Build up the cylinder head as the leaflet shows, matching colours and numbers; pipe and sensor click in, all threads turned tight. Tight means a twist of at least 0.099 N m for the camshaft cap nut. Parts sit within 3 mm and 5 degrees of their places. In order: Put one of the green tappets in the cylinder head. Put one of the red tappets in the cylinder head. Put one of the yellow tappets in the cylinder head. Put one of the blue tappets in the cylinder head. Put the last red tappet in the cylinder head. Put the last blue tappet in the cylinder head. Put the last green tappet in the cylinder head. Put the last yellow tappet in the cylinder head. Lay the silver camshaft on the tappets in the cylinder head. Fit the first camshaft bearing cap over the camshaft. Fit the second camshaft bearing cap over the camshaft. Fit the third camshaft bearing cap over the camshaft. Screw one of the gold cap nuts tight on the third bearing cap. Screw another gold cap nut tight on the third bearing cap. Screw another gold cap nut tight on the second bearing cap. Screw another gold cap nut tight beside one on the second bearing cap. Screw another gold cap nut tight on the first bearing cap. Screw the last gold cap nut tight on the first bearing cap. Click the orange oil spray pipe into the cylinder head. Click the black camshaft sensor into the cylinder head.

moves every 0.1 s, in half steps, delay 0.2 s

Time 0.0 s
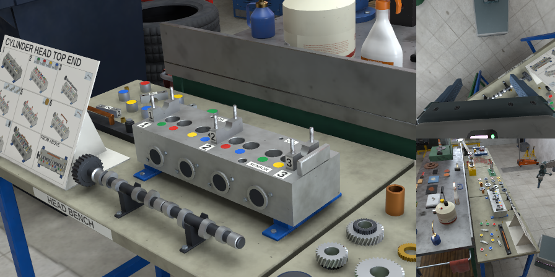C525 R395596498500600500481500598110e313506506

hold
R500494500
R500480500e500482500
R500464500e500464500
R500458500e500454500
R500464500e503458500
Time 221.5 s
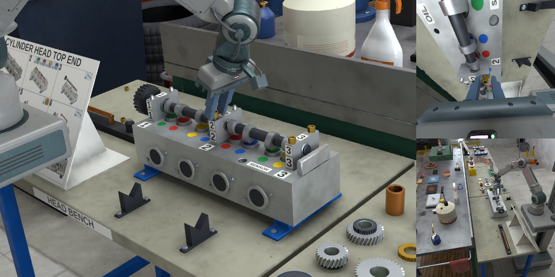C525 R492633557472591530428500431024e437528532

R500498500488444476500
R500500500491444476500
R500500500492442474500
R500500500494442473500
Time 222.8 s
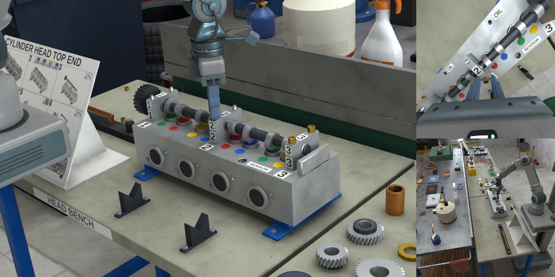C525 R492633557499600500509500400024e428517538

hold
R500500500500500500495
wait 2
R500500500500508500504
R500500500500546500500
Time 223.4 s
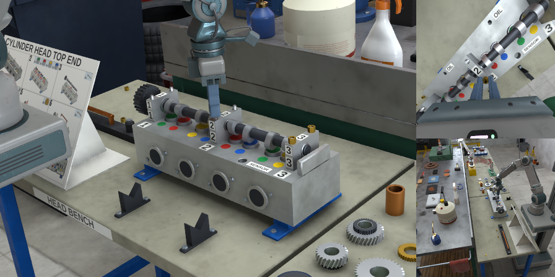C525 R492633557499600500509500400012e428517538

R500500500500588500500
R500500500500612500500
R500500500499616501500
R500500500499616501500
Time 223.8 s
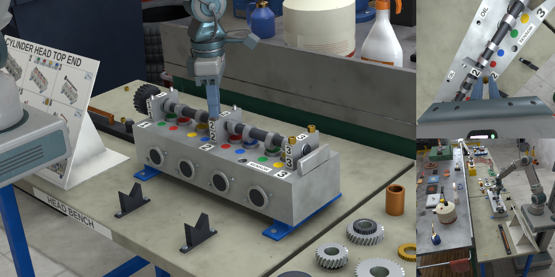C525 R492633557500600501477500403012e428516541

R500500500500614500500
R500500500500614500500
R500500500499616501500
R500500500499616501500
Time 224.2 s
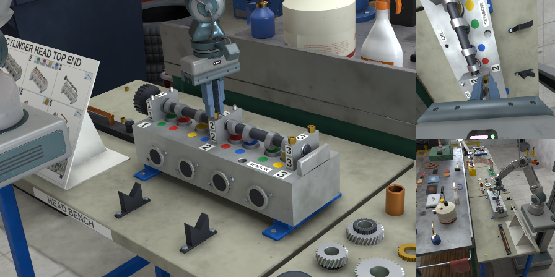C525 R492633557499600500418500443012e429514549

R500498500500616500500
R500498500500616500500
R500498500500616500500
R500498500500616500500
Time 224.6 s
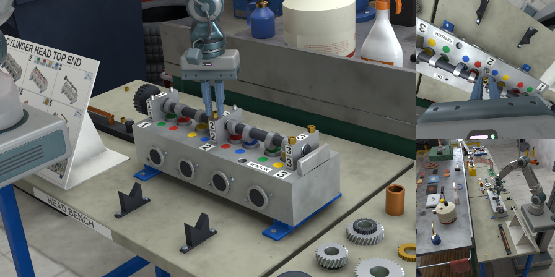C525 R492633557500600500403500523012e429513557

R500498500500614500500
R500498500500614500500
R500498500500616500500
R500498500501616501500
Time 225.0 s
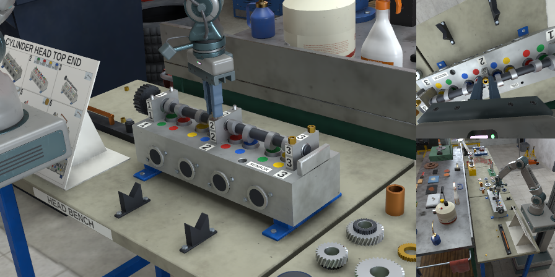C525 R492633557500600500462500592012e429513564

R500498500500616500500
R500498500500616500500
R500498500500616500500
R500498500500614500500e502506531
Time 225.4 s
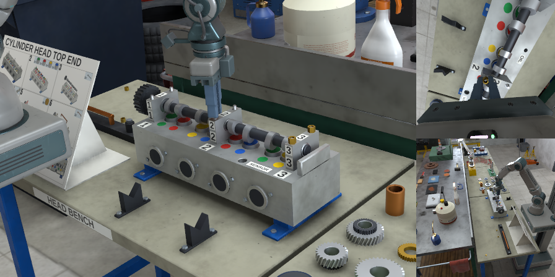C525 R492633556500600500533500594012e430514572

R501498501500614500500
R501498501500616500500
R501498501500616500500
R501498501500616500500
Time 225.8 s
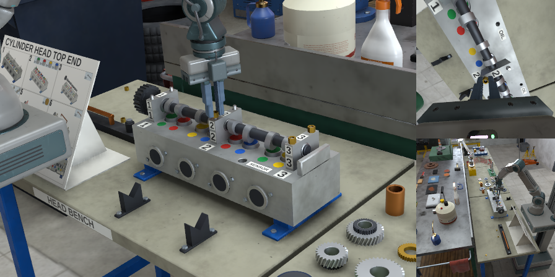C525 R492633556500600500596500529012e431515579

R500498500500616500500
R500498500500616500500
R500498500500616500500
R500498500500616500500
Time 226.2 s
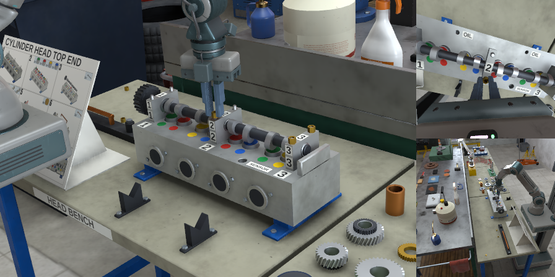C525 R492633556500600500585500448012e432518587

R501498501500608500500
R503498500500568500500
R503498500499526499500
hold
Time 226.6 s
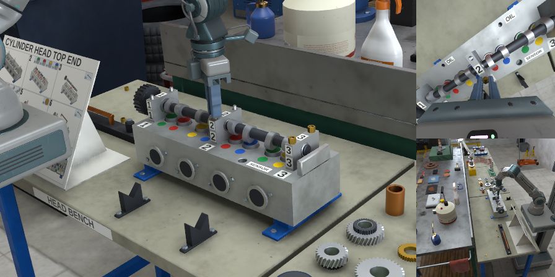C525 R492633556500600500520500402012e433522596

hold
R503498500500498500511
hold
hold
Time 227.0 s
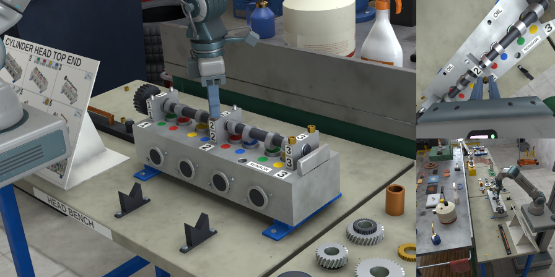C525 R492633556500600499508499400012e433523598

hold
R497502500500492500500
R497502500500454500500
R499500499500412500500
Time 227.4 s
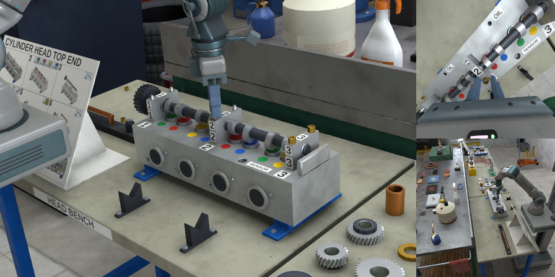C525 R493633556500600499508499400023e433523598

R500498500500388500500
R500500500500384500500
R500500500500384500500
R500500500500384500500
